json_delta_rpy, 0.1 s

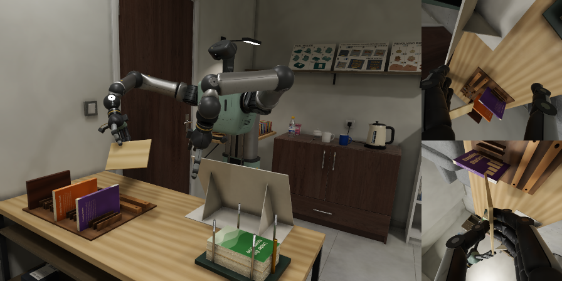R 635 -126 295, 23 67 -71, -78 -32 -54, 0, tips 0 -10 144, 23 7 147, 0 7 146, -23 7 147. L 566 257 284, -14 -40 -91, 67 63 -38, 126, tips 0 81 142, 23 -80 144, 0 -79 143, -23 -79 144. Base. Camera 1349 1002 592, -74 -64 -21, -66 75 4

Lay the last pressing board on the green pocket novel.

{"right": {"position": {"x": -10.1, "y": 13.5, "z": 1.3}, "rotation": {"roll": -1.0, "pitch": -3.0, "yaw": 7.9}}, "left": {"position": {"x": -4.2, "y": -22.7, "z": 4.5}, "rotation": {"roll": -1.8, "pitch": 1.5, "yaw": 2.8}}}
